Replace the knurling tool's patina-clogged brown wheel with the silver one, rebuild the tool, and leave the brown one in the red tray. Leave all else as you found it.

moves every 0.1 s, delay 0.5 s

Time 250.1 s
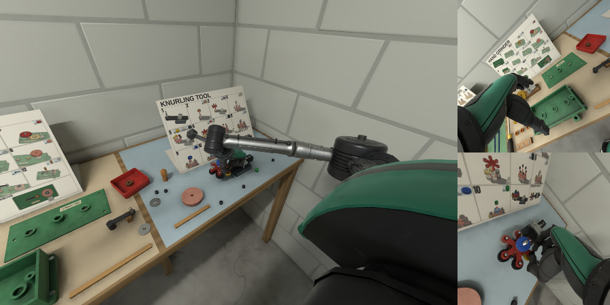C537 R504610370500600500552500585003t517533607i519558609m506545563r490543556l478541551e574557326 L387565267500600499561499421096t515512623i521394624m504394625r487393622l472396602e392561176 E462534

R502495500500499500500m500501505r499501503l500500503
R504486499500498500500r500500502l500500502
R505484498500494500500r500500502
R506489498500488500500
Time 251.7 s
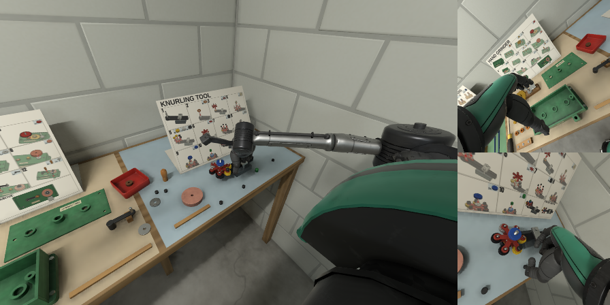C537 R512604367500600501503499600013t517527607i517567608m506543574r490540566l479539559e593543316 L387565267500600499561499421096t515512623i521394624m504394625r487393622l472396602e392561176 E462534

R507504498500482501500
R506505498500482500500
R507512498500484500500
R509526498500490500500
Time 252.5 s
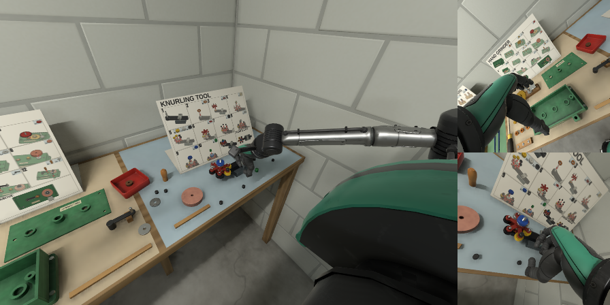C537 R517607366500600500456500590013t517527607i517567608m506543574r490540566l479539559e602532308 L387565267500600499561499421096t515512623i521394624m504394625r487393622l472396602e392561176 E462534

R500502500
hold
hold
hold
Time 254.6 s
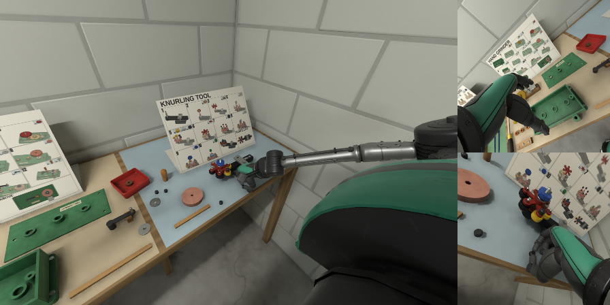C537 R520628365500600500447500585002t518533606i519557608m506543572r490540564l479539558e599537311 L387565267500600499561499421096t515512623i521394624m504394625r487393622l472396602e392561176 E462534

Rm500500497r500501498l500500498
hold
R500498500
R500494500m500501499r499501499l500501499
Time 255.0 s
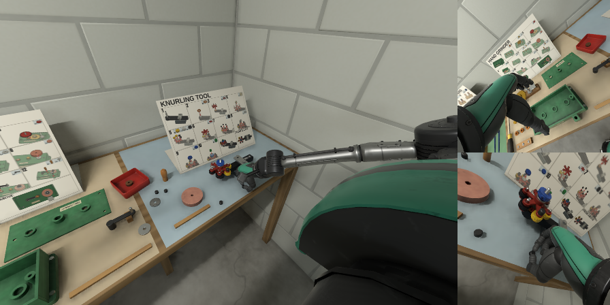C537 R520628365500600500447500585001t518534606i518557608m506544568r490540561l479540555e599537311 L387565267500600499561499421096t515512623i521394624m504394625r487393622l472396602e392561176 E462534

R500485500
R500476500
R500466500
R497459502
R489461509499501500500
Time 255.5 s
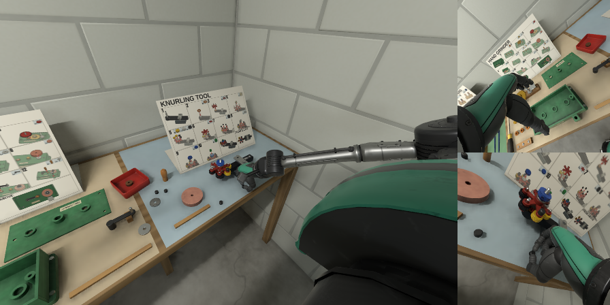C537 R520627365500600500447500585001t518534606i518557608m506544565r490541559l479540553e600537311 L387565267500600499561499421096t515512623i521394624m504394625r487393622l472396602e392561176 E462534

R480469516499502500500
R471482523499503500500
R468493527500503500500
R472499523500503500500
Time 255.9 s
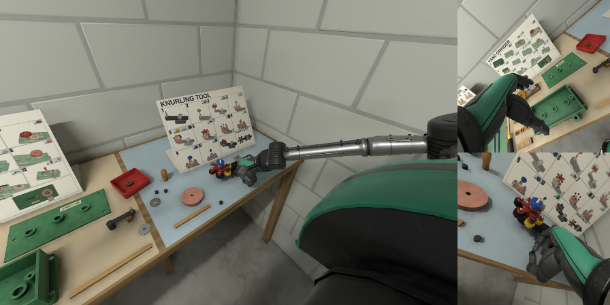C537 R520616366500600500447500585002t518534606i518557608m506544564r490542558l478541552e602531308 L387565267500600499561499421096t515512623i521394624m504394625r487393622l472396602e392561176 E462534

R480500517
R489499509
hold
hold
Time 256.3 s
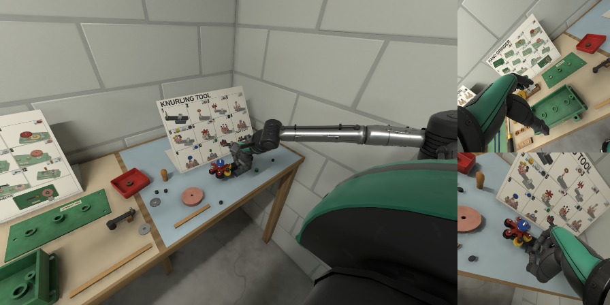C537 R511605373500600499450501587002t518534606i519557608m506544564r490542558l478541552e596540314 L387565267500600499561500421096t515512623i521394624m504394625r487393622l472396602e392561176 E462534

hold
hold
hold
hold
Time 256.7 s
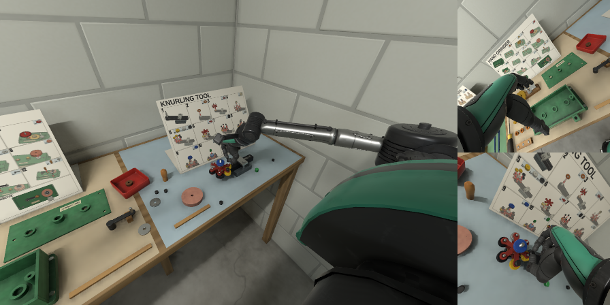C537 R504605379500600499452501587002t518534606i519557608m506544564r490542558l478541552e591545318 L387565267500600499561499421096t515512623i521394624m504394625r487393622l472396602e392561176 E462534

R501506500e500497501
R502511500t499502499i501495498r500501499
R502512500
R501509500
R500505500
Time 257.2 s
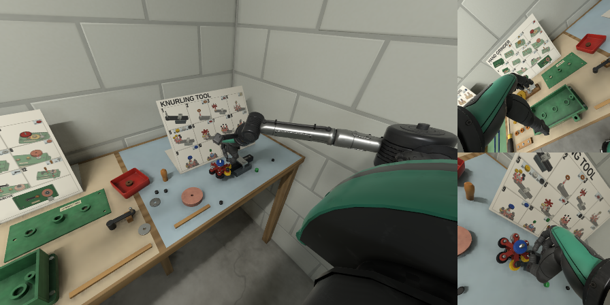C537 R504605379500600500452500588002t518534606i519557608m506544564r490542558l478541552e591545318 L387565267500600499561499421096t515512623i521394624m504394625r487393622l472396602e392561176 E462534

hold
hold
hold
R500503500t500507497i502491495m500500501r500500501l500500501
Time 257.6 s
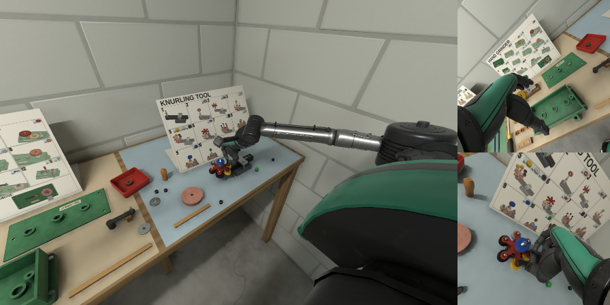C537 R505608379500600500452500588002t518534607i519556608m506544564r490542557l478541552e591544318 L387565267500600499561499421096t515512623i521394624m504394625r487393622l472396602e392561176 E462534

R500505500t501513493i503486491
R500506500t502517490i504483488
R500507499t502518489i504482487m500500499r500501499l500500499
Rt502519489i504481487m500500498r500501498
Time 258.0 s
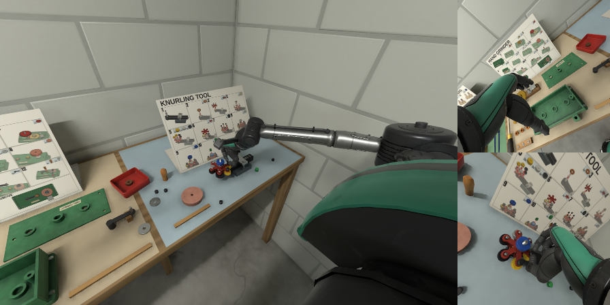C537 R505609379500600500452500588002t517534607i519556608m506544564r490542557l478541552e591545318 L387565267500600499561500421096t515512623i521394624m504394625r487393622l472396602e392561177 E462534

hold
hold
R500502499
R500499499
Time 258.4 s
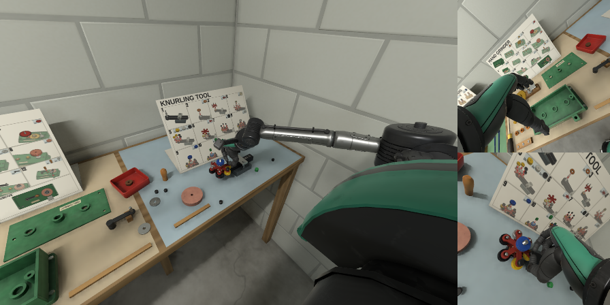C537 R504610379500600500452500588002t517534606i518556608m506544565r490542558l478541553e591545319 L387565267500600499561500421096t515512623i521394624m504394625r487393622l472396602e391561177 E462534

R500498499
R500498500
R500498500
R500498500
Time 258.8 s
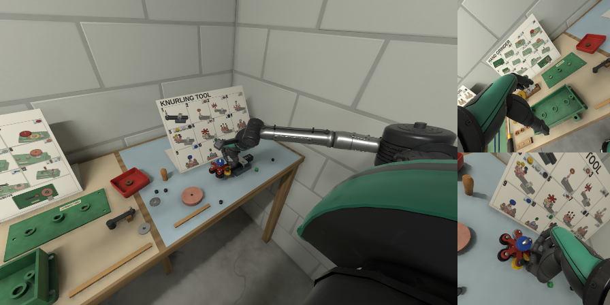C537 R504610379500600500452500588001t517534606i519557608m506544563r490543556l478541552e591545319 L387565267500600499561500421096t515512623i521394624m504394625r487393622l472396602e391561177 E462534

hold
hold
Rt501510495i502490494
Rt500500499i500499500
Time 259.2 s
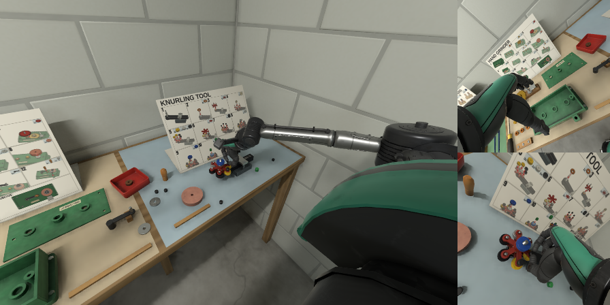C537 R505609379500600500452500588001t517534607i519556608m506544563r490543556l478541552e591545318 L387565267500600499561499421096t515512623i521394624m504394625r487393622l472396602e392561176 E462534

Rt500499500i499501500
Rt500498500i499502500
Rt500497500i499503500
Rt500496500i499507500m500499504r500499502l501499502
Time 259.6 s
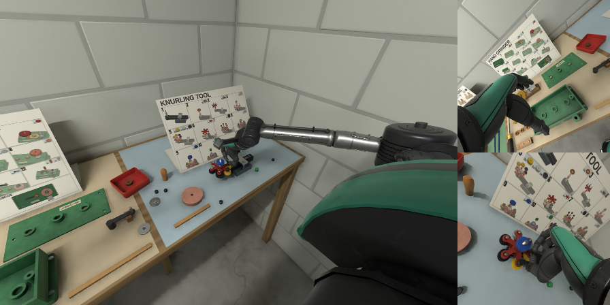C537 R505609379500600500452500588001t517534607i519556609m506544563r490543556l478541552e591545318 L387565267500600499561499421096t515512623i521394624m504394625r487393622l472396602e392561176 E462534

Rt500499499i499505499m500499507r500498506l501499504
Rm500499507r500499504l500499503
R501500498500503500500m500500506l500499505
R503502495500506500500m500500504r500500502
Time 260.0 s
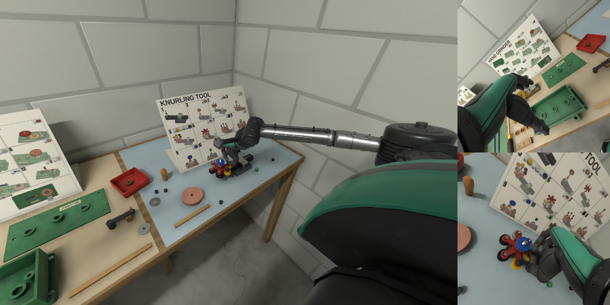C537 R504609379500600500452500588004t517532607i519557609m506544563r490543556l478541552e591545318 L387565267500600499561499421096t515512623i521394624m504394625r487393622l472396602e392561176 E462534

R503502493500510500500t501501500r500500503l501499503
R503501493500515500500m500500502r500500502
R502500494500518500500r500500502l501500501
R501500494500519500500
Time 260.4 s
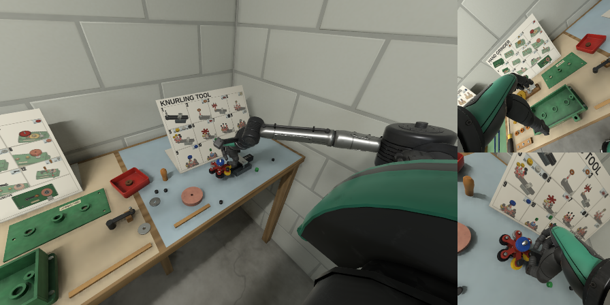C537 R505609378500600500453500588007t517530606i518563608m506543571r490542561l478540556e591545318 L387565267500600499561499421096t515512623i521394624m504394625r487393622l472396602e392561176 E462534

R500500494500519500500
R500500493500519499500i500499500r500499501
R500500493500519499500
R500500494500519499500r500499501
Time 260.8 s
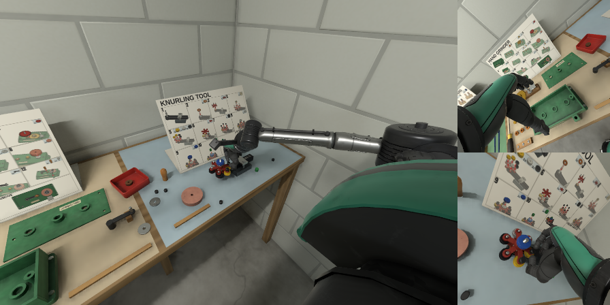C537 R506610376499600500471500596007t518531606i518563608m506543574r490541564l479539559e591545318 L387565267500600499561499421096t515512623i521394624m504394625r487393622l472396602e392561176 E462534

R499500494500519500500
R498500494500519500500
R498500494500517499500i500499499
R499500495500513499500
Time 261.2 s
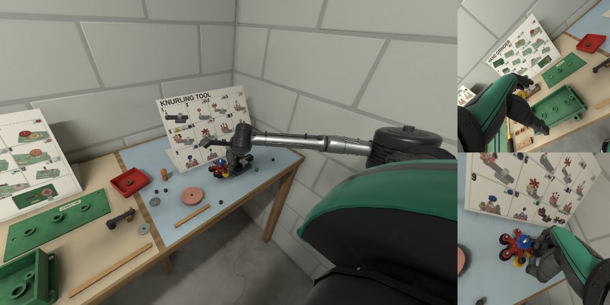C537 R506610373500600500497500600007t518531606i518563608m506543574r490541565l479539559e587549320 L387565267500600499561499421096t515512623i521394624m504394625r487393622l472396602e392561176 E462534

R499500497500508500500
R499500499500504500500i500499500
hold
hold
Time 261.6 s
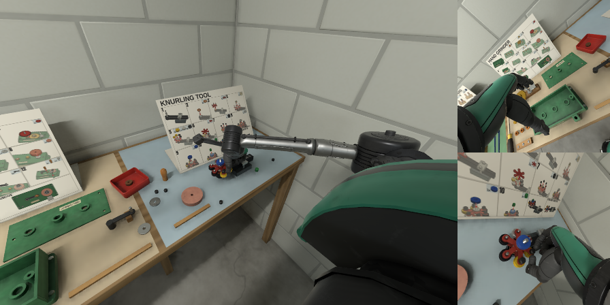C537 R505610371499600500524500597007t518531606i518563608m506543574r490540566l479539559e582553323 L387565267500600499561499421096t515512623i521394624m504394625r487393622l472396602e392561176 E462534

R498486499t500497500i500502500
R494472498500499500500t499495500i499504500
R483469496500494500500i499504500
R471477493499488500500
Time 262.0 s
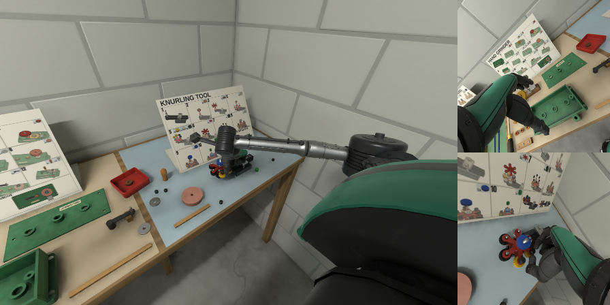C537 R505610370500600500531500595006t518531606i518563607m506543574r490540566l479539559e580554323 L387565267500600499561499421096t515512623i521394624m504394625r487393622l472396602e392561176 E462534

R459487491500483500500i500501500
R452495490500481500500e473507510
R449500489500480500500
R449500489500480500500
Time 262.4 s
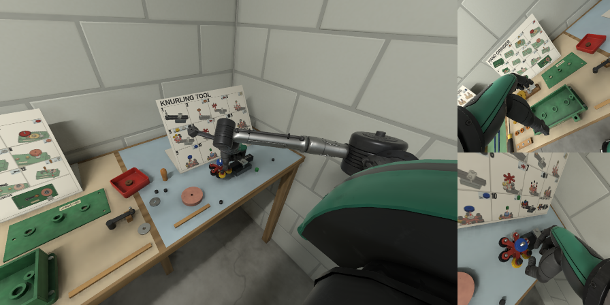C537 R504603370500600500530500595011t517528606i517565608m506543574r490540566l479539559e580554324 L387565267500600499561499421096t515512623i521394624m504394625r487393622l472396602e391561176 E462534

R450500488500480500500
R450499488500480501500
R450500488500481501500
R451502488500481501500e469503503
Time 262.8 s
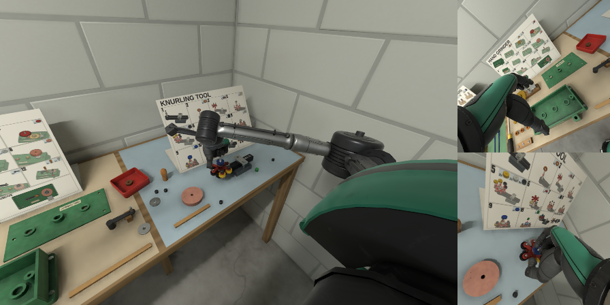C537 R484598366500600500503500600013t517527606i517567608m506543574r490540566l479539559e568556328 L387565267500600499561499421096t515512623i521394624m504394625r487393622l472396602e392561176 E462534

R456509490500482501500
R464519492500484501500
R477535495500490501500
R488547497
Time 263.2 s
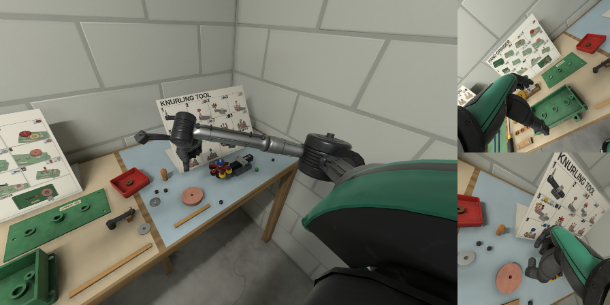C537 R466598361500600500478501598013t517527606i517567608m506543574r490540566l479539559e558559330 L387565267500600499561499421096t515512623i521394624m504394625r487393622l472396602e392561176 E462534

R497547499
R500537499
R502520500
R501508500
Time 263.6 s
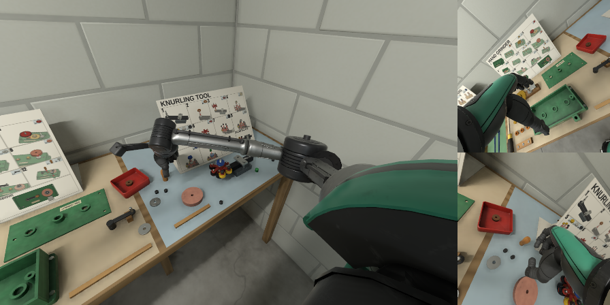C537 R449603357501600500456501590013t517527606i517567608m506543574r490540566l479539559e546562330 L387565267500600499561499421096t515512623i521394624m504394625r487393622l472396602e392561176 E462534

hold
hold
hold
R501507500e500499501
